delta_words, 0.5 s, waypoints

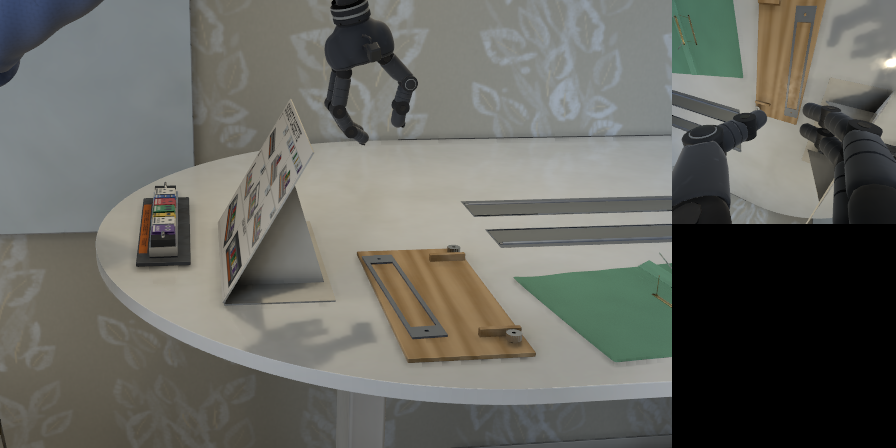R 76 372 1602, 26 95 15, -93 29 -22, 45, tips 0 -34 176, 15 34 179, -15 33 178. Base. Camera 1728, 1 32 95, 100 -2 0

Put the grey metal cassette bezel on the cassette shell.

R right 40 down 150 near 10 tipnear 8 cw 2 tipleft 16 open 1t500500500i500500500m500500500 B500500500
